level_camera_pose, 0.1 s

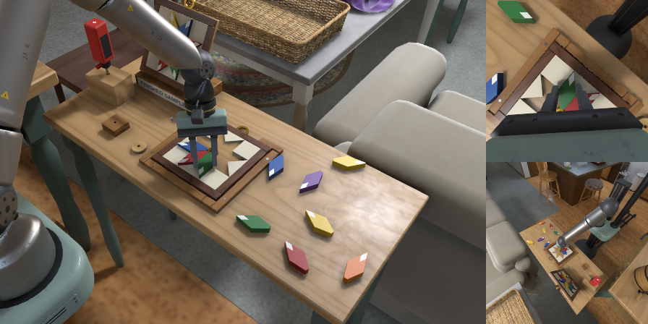R -88 774 746, 4 94 -33, -99 0 -11, 33. Base. Camera 809, 0 72 69, 100 0 0
R478694437504594467401500489033 B500500500

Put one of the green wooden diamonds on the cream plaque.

R478694436504594467401500489000
